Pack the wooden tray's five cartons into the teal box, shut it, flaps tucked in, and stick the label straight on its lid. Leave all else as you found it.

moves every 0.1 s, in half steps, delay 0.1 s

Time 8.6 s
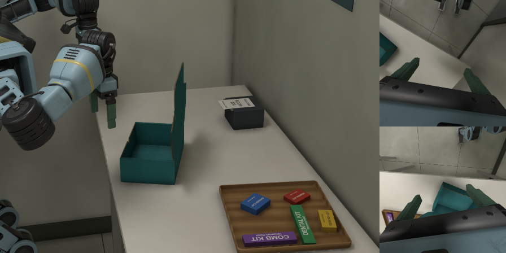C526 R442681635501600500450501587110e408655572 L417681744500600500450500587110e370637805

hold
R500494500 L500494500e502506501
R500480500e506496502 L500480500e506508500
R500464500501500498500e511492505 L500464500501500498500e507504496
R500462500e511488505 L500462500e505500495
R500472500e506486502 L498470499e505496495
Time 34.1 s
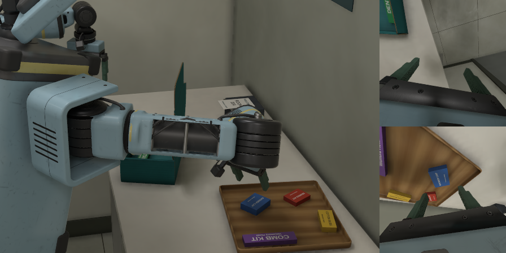C526 R546714605530589535423501564073e533636514 L419684719500600500404500527110e349634686

hold
hold
hold
R499504502500500500497
R500518506500498500496
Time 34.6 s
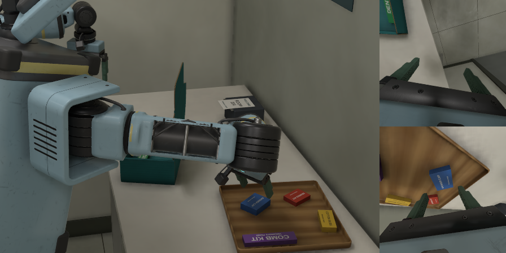C526 R548718605531588536424500565073e533638514 L419684719500600500404500527110e350634686

R501532511499498502497e499508520
R502540509e500512525
R502542509500500500497e499516520
R499544502
R501528502501500498497
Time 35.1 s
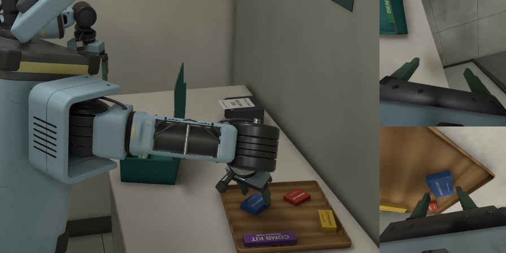C526 R549725607530589536423499564064e533642519 L419684719500600500404500528110e350635686

R501518498500500500500
R500506500500500500497
hold
R500500500500500500497
hold
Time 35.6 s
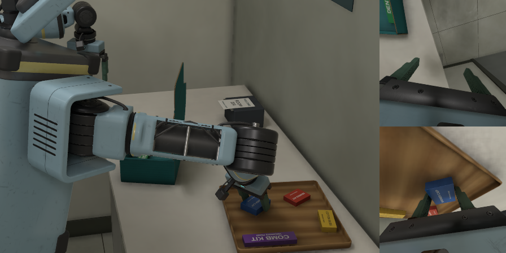C526 R549731607530588536423500564058e533644520 L419684719500600500404500527110e350634686

R500500500500500500497
hold
R500500500500500500497
hold
R498496499
R496482499
R490462499
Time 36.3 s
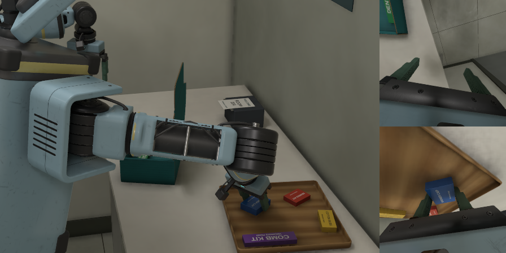C526 R549731607530588536423500564053e533644520 L419684719500600500404500527110e350634686

R470440496499504502500
R444424491499508502500e503468480
R418426489499510504500e502470486
R399440484498514506500e501480498
R388452485496516507500e502486517
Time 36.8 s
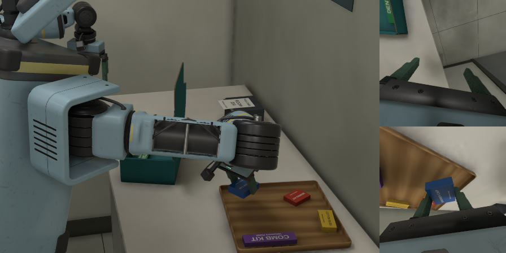C526 R537715605530589534427499568053e533637515 L419684719500600500404500527110e350634686

R382464483491514510500e501494535
R379468487489514511500e500492556
R377470488484516512500e499490576
R377472496480516513500e493488597
R380470510478518513500
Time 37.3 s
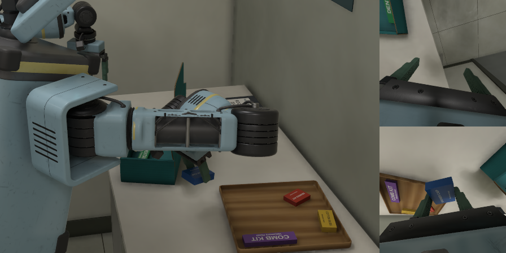C526 R509705601527593525436498577053e533634526 L419684719500600500404500527110e350634686

R387466528481524508500
R396466549487528503500
R416468575495532497500e440486635
R438474595501538490500e427484628
R465488609504542485500e423494610
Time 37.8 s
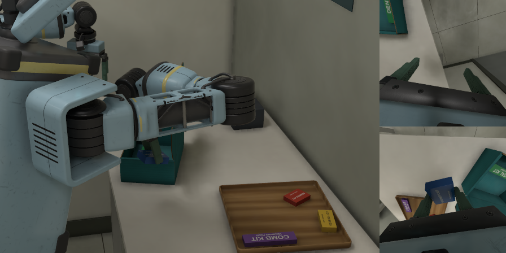C526 R477695611525597505457507590053e523632561 L419684719500600500404500527110e350634686

R488504617507542483500e424504594
R508520620509540482500e423512579
R521532617511536480500e424520569
R526542606511532482500e425528557
R526552590510528486500e430536548
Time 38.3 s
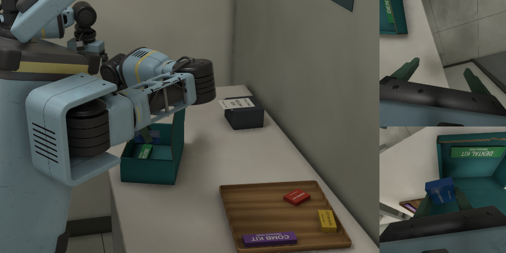C526 R474697642540592497495505600053e502633586 L419684719500600500404500527110e350634686

R523546562507518489500
R516540533504508493500
R509522513
R505508503
R502502501502500501500
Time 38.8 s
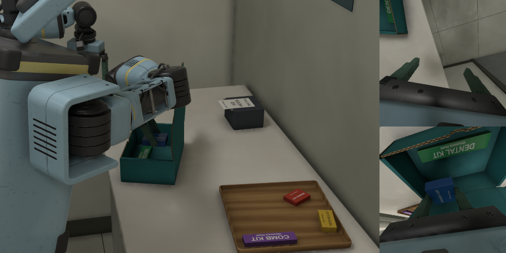C526 R478707656547588494511501599053e489640594 L419684719500600500404500528110e350634686

hold
hold
R502516499
R505538497
R505564497
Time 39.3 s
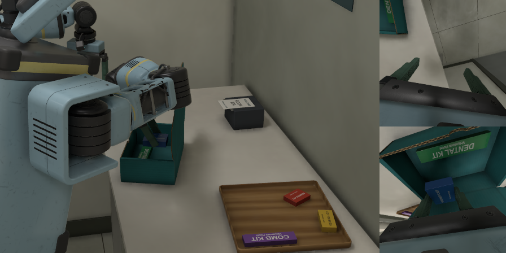C526 R478709657546588495511499599053e490641594 L419684719500600500404500527110e350634686

R502578499
R498574499500498500500e479538501
R500560500e481528503
R500542500
R499530498
